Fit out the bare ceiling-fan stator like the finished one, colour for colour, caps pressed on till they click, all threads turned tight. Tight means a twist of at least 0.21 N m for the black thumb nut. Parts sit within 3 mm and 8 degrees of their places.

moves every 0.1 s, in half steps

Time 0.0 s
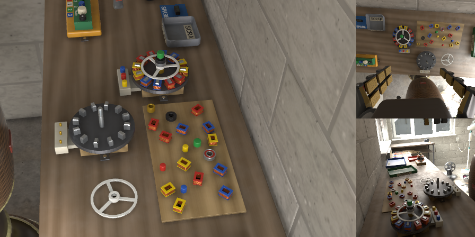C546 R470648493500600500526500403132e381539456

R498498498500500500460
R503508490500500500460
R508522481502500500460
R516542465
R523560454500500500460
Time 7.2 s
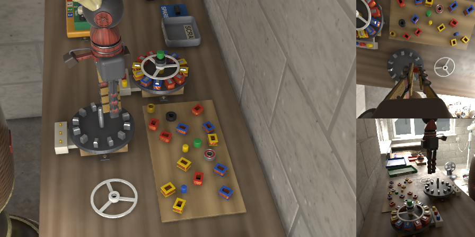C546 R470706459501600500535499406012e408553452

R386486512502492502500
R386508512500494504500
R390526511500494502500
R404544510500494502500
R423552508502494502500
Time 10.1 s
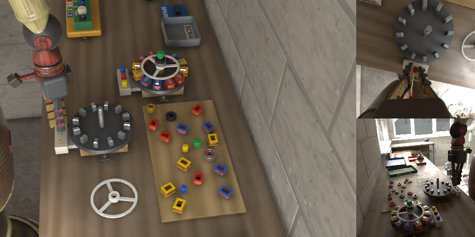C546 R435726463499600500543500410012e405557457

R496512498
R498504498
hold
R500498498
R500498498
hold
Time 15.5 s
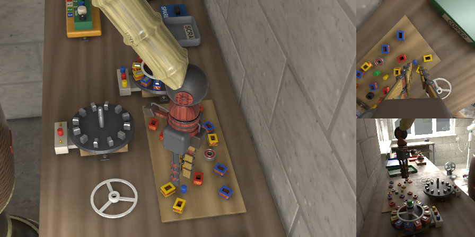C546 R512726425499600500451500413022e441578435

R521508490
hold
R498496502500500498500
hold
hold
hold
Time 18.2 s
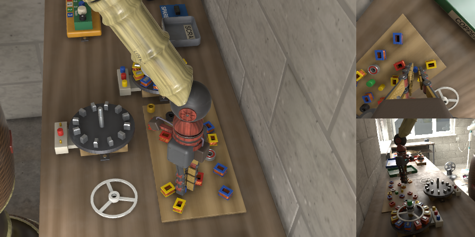C546 R514735425500600500450500413013e447585434

hold
hold
R498476502
R494456503500498500500
R474440515500486498500
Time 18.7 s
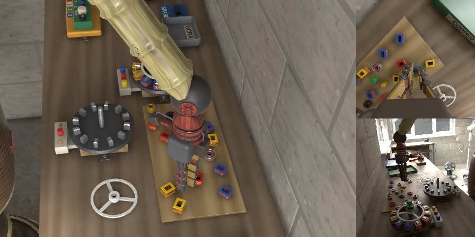C546 R514732425500600500451500413012e445582435

R447440529500470500500
R425440542498452500500
R414442549500440502500
R408450551500432502500
R408454551500432502500
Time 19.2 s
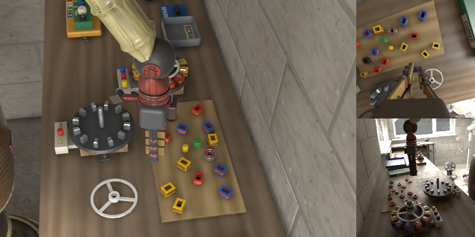C546 R496718435501600500491500400012e430567441

R408458553500432502500
R406460554502432502500
R404466554502430502500
R404470554502430502500
R402474554500430502500
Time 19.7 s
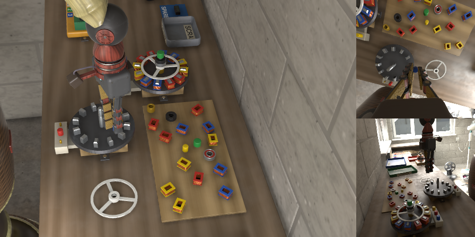C546 R470708450501600500554499416012e411555448

R402478554500432502500
R400486554500432502500
R402494554502432502500
R402506554502430502500
R406518552502432502500
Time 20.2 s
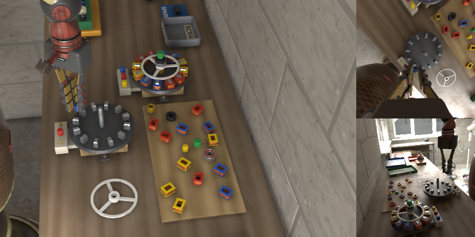C546 R446707464501600499592499461012e394549453

R419538546502440502500
R434550535502452502500
R457550522502468502500
R477542512502482500500
R490524503
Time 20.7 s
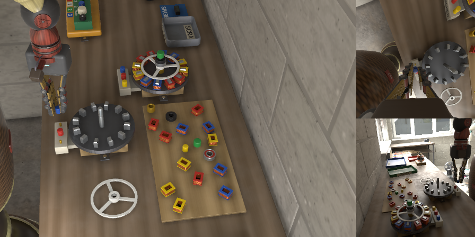C546 R434719471500600500600500492012e396552458

R496508500
R498498498
hold
hold
hold
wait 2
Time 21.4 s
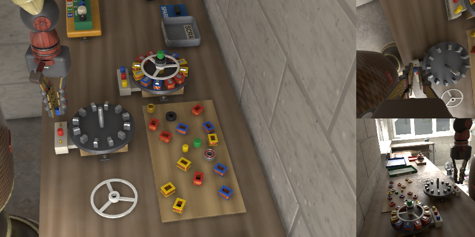C546 R434719471500600500600500491012e397553459

R498498496
hold
R500498496
hold
hold
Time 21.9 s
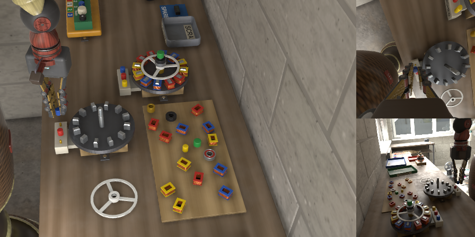C546 R434719471500600500600500491012e397553459

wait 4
R496516496
R496534496
R496540496
R500532498
R500520498
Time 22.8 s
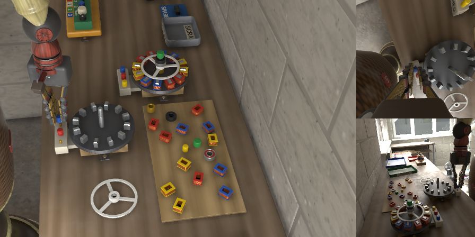C546 R434726471500600500600500491012e404558461

R498512498
R496504498
R498502498
hold
hold
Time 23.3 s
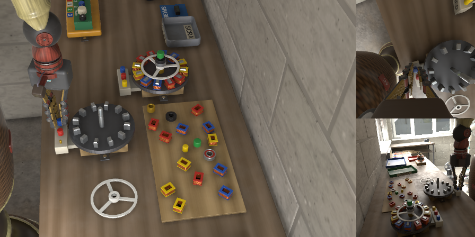C546 R434729471500600500600500491012e406559461

hold
R498502498
R498506498
R498512498
R498512498
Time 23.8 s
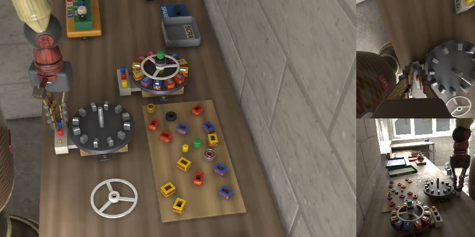C546 R434730471500600500600500491012e407560462

R498514498
R498518498
hold
hold
hold
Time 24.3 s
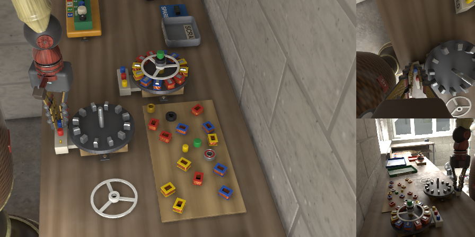C546 R434730471500600500600500491012e408561462

R498508496
R498498496
R498494496
R498492496
hold
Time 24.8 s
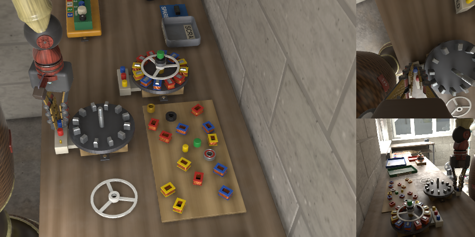C546 R434730471500600500600500491012e407560462

hold
hold
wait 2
R498490496500500500510
R498490496500500500506
hold
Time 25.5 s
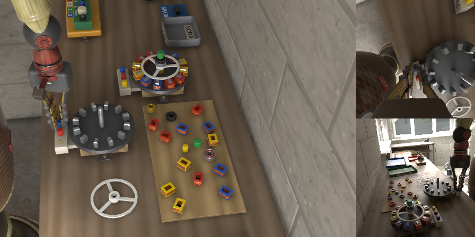C546 R434730471500600500600500492012e407560461

hold
hold
hold
R500500500
hold
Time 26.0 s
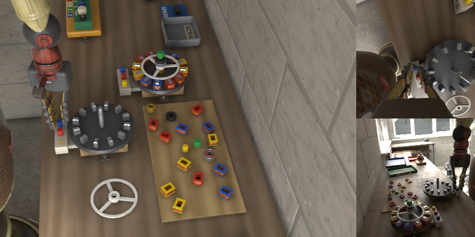C546 R434729470500600500600500491018e406560461

hold
hold
R498476498
R498452498
R506424497
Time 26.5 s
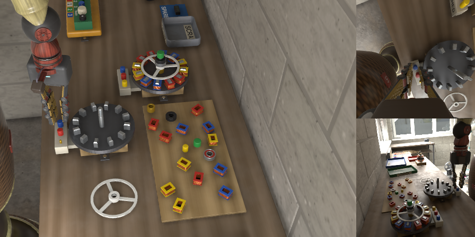C546 R434724470500600500600500491018e402557460

R517412494500500500504
R549414491
R582430487
R609454481500502502500
R617474480
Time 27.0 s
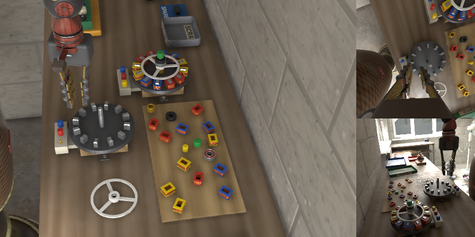C546 R448707468500600500600500491022e395549455

R619490478
R617496478500502498500
R615506478
R615512480498502498500
R615522482498502498500
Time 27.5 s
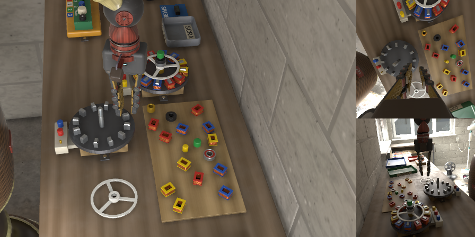C546 R482708462499600500599501489022e415556454

R613530482
R609540481500502498500
R605546481
R592552484
R578552488
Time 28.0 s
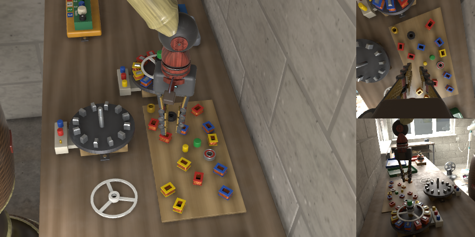C546 R506719458498600500599502488022e436572452

R557544492500502496500
R537534494
R517520496
R504506498
R500498500
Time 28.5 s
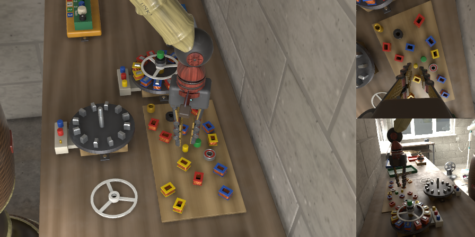C546 R515727456500600501599500487022e444580452

hold
hold
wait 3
R496496502
hold
hold
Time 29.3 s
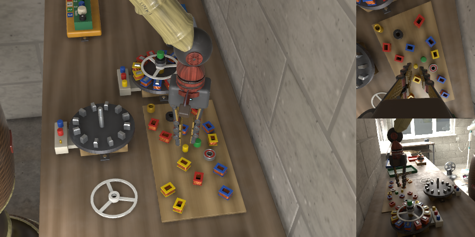C546 R515727457500600500599500487022e444580452

hold
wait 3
R498512500
R498526500
R498536500
R500530498500500500484
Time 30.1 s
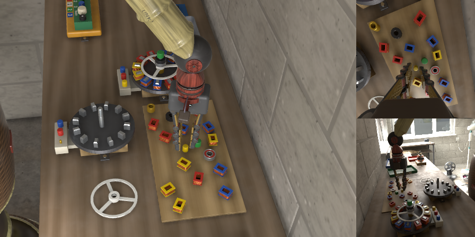C546 R515732457500600500599500487022e446583452

R498520498
R498512500
hold
hold
hold
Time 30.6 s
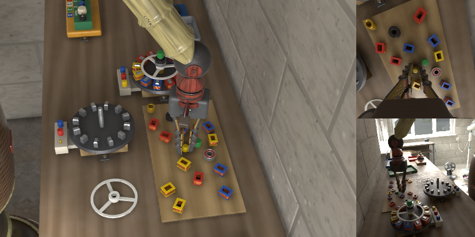C546 R515735457500600500599500487013e448585452

hold
hold
hold
R498478500
R492456499
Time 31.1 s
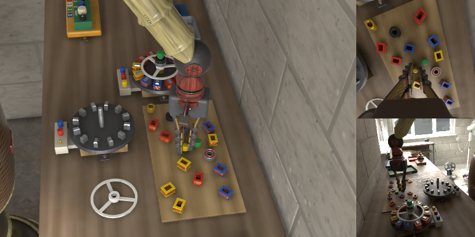C546 R515733457500600500599500487012e447585452

R474436499500494500500
R448432499500490500500
R424432498500484500500
R410436496500480500500
R402442498500478502500
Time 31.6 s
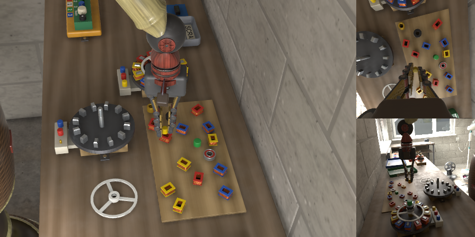C546 R502719457501600501600499498012e433569452

R400448497500478502500
R400454497500478502500
R396462497500478504500
R392468497500478504500
R392474499500478502500
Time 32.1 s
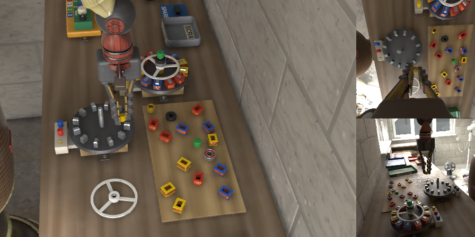C546 R473707456501600500598499519012e412555451

R390484498500478502500
R388496498500478502500
R390512496500478502500
R396526495500480502500
R408542496500482502500e492504503
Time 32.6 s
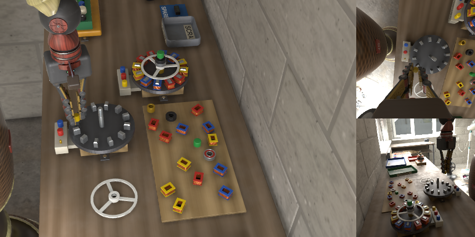C546 R449709456500600500594500535012e395550451

R426548496500484502500e512512505
R446546498500490502500e524514505
R466536498500494500500e524516505
R482520498
hold
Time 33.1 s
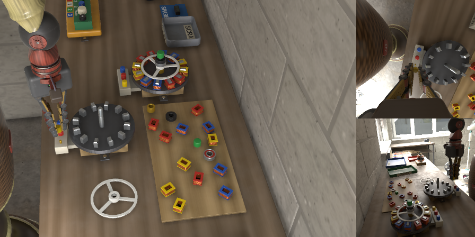C546 R436719456500600500590500543012e399553452

R496498498
hold
hold
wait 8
R500516498
R500534498
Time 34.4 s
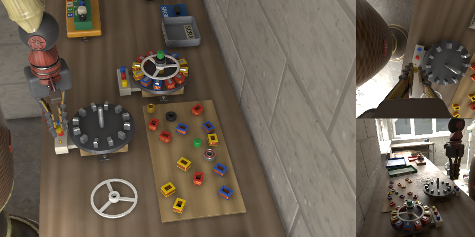C546 R436720456500600500590500543012e400553452

R500540498
R500530498
R496520498
R496512498
R498504498
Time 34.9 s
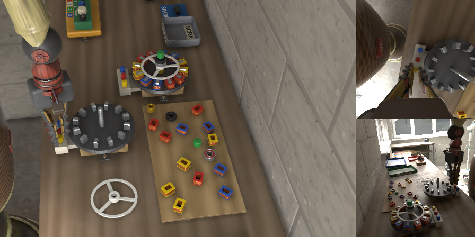C546 R436728456500600500590500543012e408559452

R500502498
R500500498
hold
hold
R498502498
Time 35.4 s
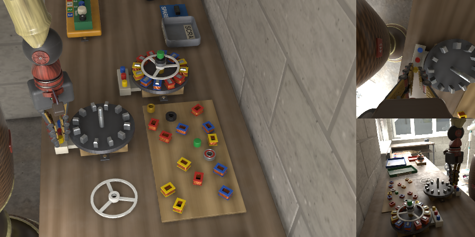C546 R437729456500600500590500543012e408559452

R498506498
R498512498
R498514498
R498514498
R498518496
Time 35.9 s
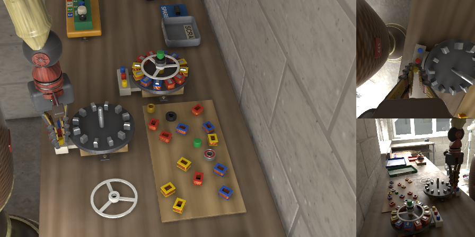C546 R436730456500600500590500543012e410560453

hold
hold
hold
R498508496
R498500496
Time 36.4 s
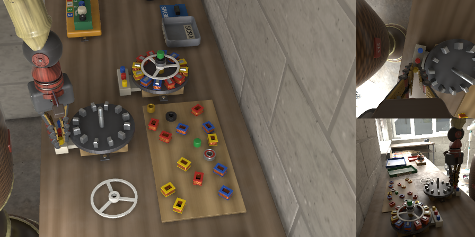C546 R436730456500600500590500543012e410560453

R498496496
R498492498
hold
hold
hold
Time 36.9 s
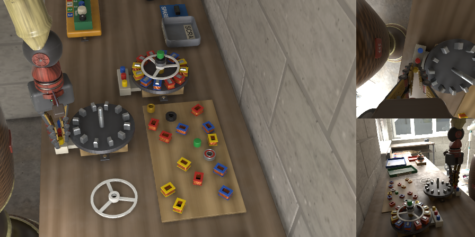C546 R436730456500600500590500543012e409560453

hold
hold
R498492496500500500510
R498492496500500500506
hold
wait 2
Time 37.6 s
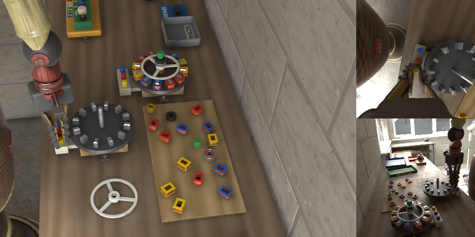C546 R436730456500600500590500543012e409560453

hold
hold
hold
hold
R500498500
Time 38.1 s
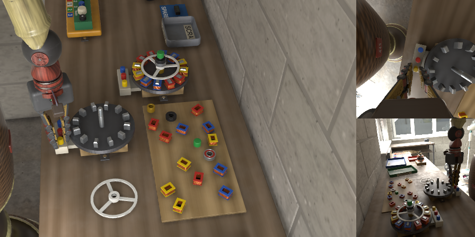C546 R436730456500600500590500543019e409560452

hold
hold
hold
R498478498
R500458498
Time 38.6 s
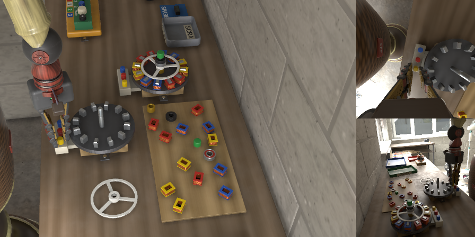C546 R436729456500600500590500543019e408559452

R515440496500502500500
R531440489500506500518
R565458479500514500500
R592480469500524500500
R606496465500530502500
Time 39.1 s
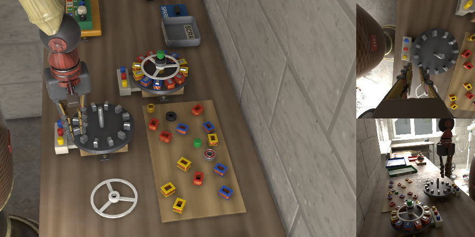C546 R451717451500600500595500532023e404554450

R606500465500532500500
R604500465500534498500
R602500465500534498500
R602502465500534498500
R604504467498534498500
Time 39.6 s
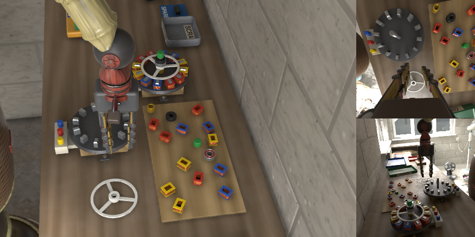C546 R475718443499600501600501506037e419561445

R604506469498534498500
R604506469498532498500
R602506467500532498500
R604506467500532498500
R602508467500534498500
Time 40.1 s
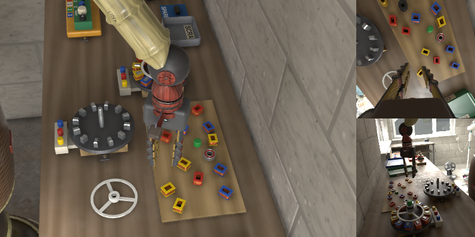C546 R505721434499600501596501474036e435571440

R602510467498534498500
R602512469498534498500
R602512471498532498500
R594514472500528498500
R583512475500522498500
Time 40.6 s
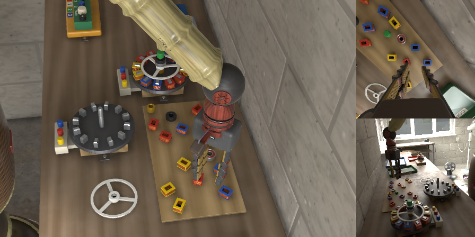C546 R530725425499600501586501448036e450586436

R562510480500514498500
R546506487498508498500
R523502494
hold
R500496502
